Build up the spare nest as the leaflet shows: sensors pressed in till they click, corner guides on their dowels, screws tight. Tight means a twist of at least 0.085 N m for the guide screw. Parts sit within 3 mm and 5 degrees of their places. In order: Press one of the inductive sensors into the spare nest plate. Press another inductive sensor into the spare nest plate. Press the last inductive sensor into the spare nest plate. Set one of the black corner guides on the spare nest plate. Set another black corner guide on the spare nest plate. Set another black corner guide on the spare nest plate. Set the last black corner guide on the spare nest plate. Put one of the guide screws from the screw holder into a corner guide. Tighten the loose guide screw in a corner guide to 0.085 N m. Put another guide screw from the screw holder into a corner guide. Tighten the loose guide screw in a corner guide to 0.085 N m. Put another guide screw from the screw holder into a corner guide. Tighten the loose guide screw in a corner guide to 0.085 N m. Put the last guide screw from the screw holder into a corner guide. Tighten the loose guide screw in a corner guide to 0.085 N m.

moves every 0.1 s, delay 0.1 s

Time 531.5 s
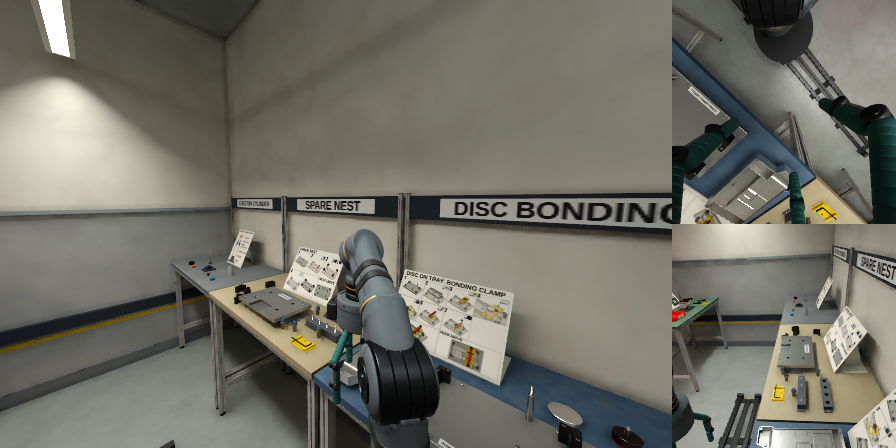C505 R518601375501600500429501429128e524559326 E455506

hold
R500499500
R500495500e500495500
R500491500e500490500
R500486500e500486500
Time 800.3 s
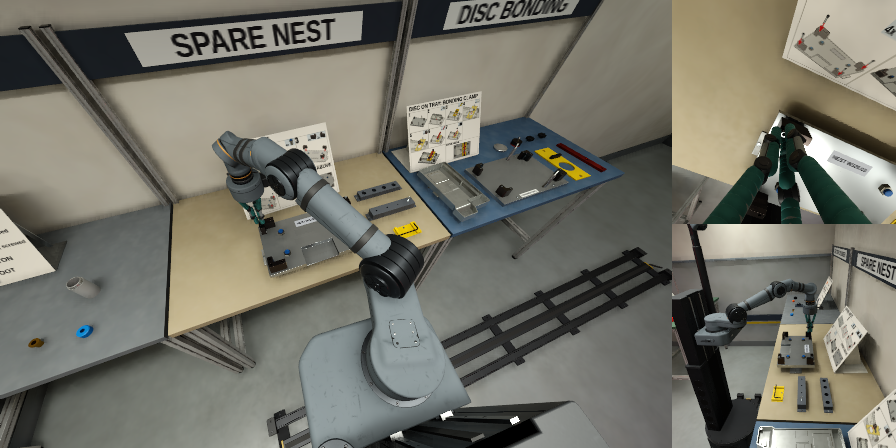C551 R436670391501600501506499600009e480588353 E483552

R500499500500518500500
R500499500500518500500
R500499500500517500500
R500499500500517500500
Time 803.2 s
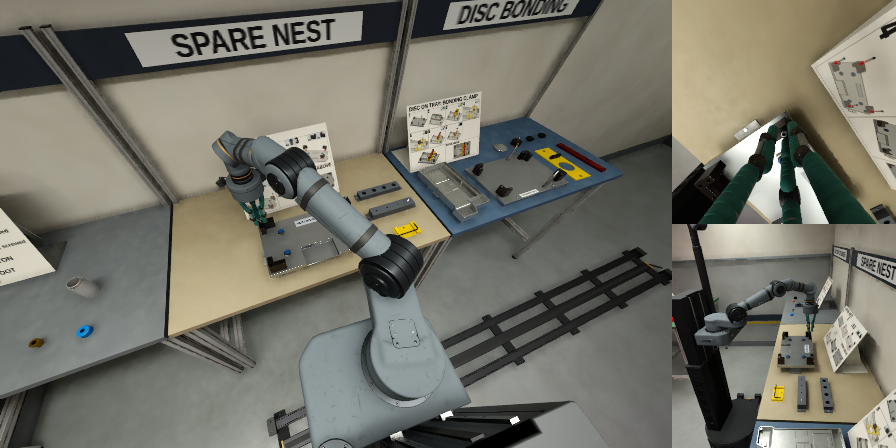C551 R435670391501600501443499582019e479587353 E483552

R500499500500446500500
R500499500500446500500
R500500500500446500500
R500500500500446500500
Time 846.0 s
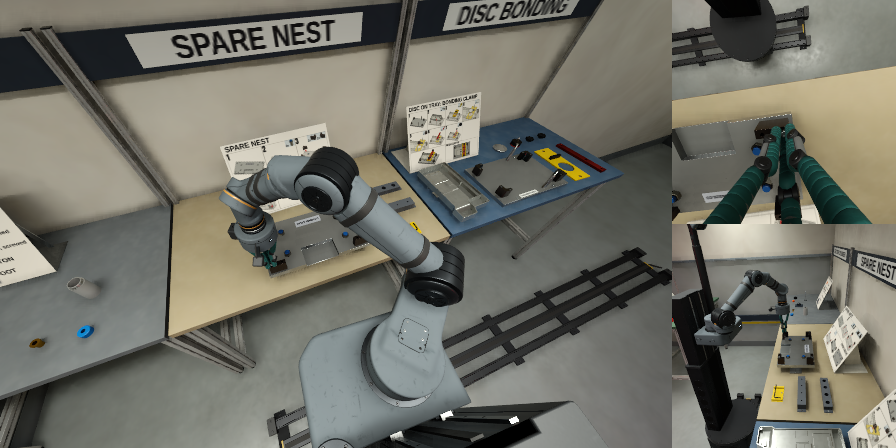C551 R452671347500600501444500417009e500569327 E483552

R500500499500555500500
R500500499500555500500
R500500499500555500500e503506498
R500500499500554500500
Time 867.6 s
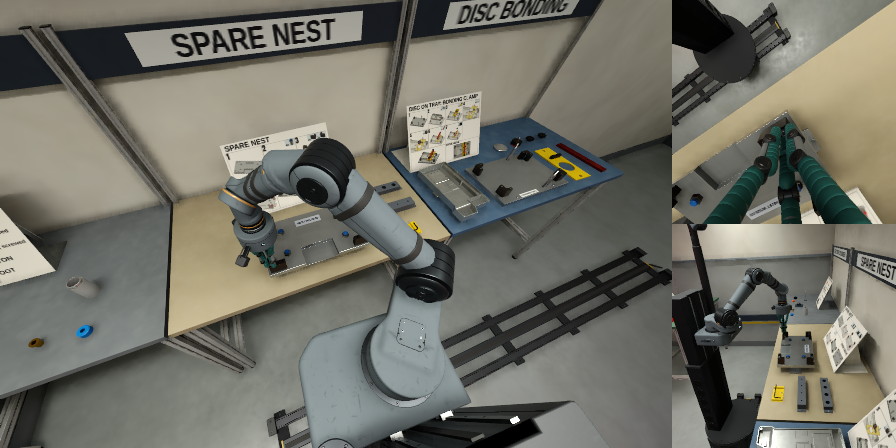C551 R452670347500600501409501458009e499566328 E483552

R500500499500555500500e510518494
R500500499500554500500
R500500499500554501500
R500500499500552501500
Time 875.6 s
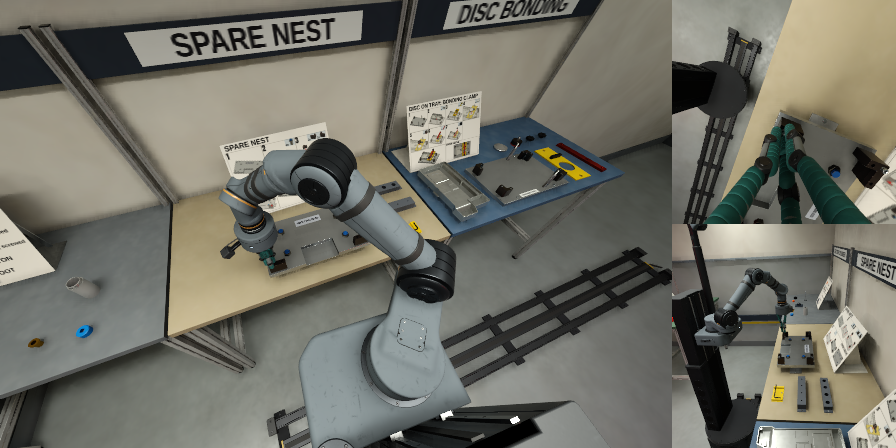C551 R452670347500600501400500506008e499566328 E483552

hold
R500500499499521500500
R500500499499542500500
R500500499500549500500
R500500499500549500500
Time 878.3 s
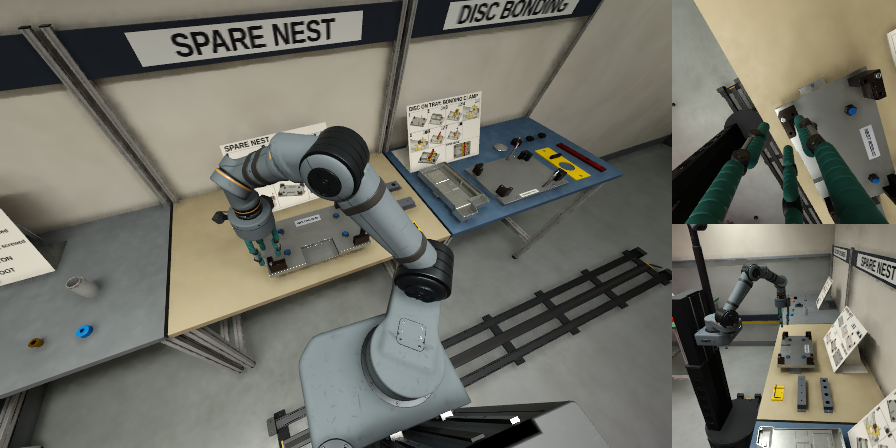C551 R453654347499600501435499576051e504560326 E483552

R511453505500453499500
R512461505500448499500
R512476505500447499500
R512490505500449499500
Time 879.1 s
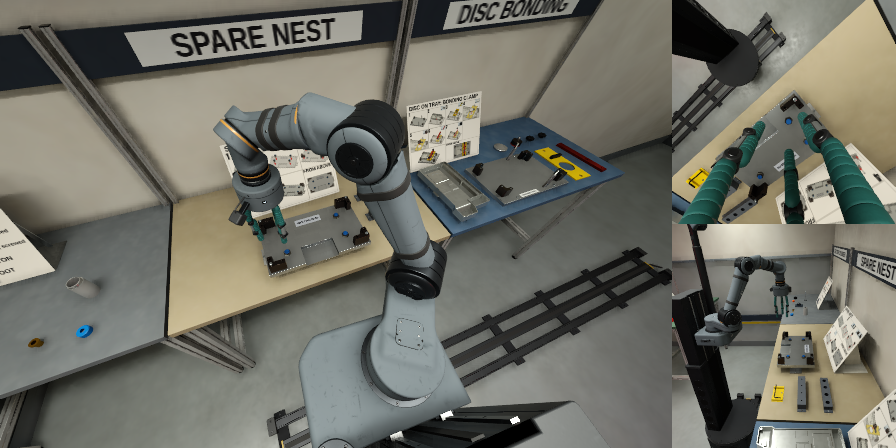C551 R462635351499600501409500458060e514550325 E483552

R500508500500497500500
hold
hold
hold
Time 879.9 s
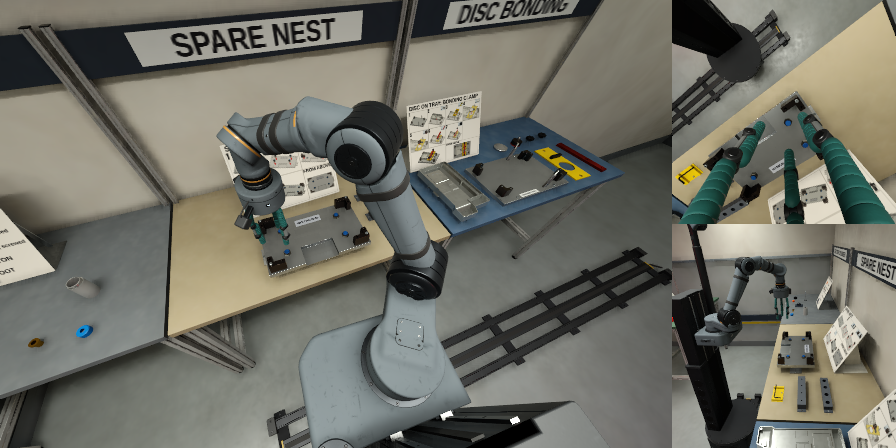C551 R462638351499600501412500453060e514550325 E483552

hold
hold
hold
hold
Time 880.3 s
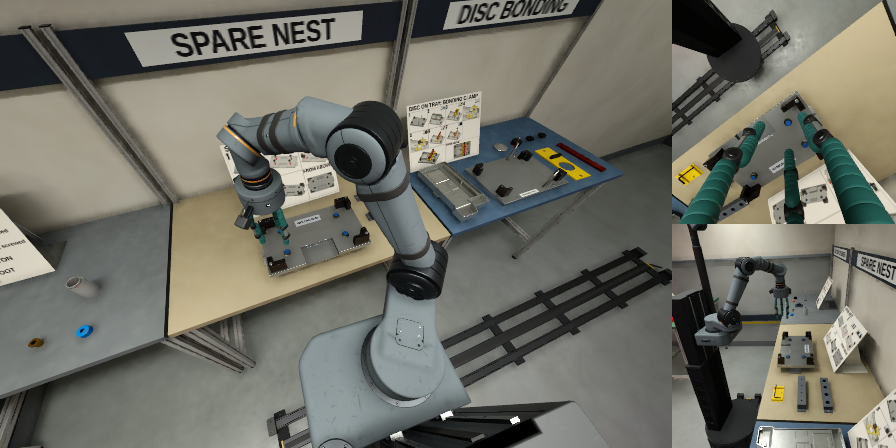C551 R462638351499600501411500453060e514550325 E483552

done
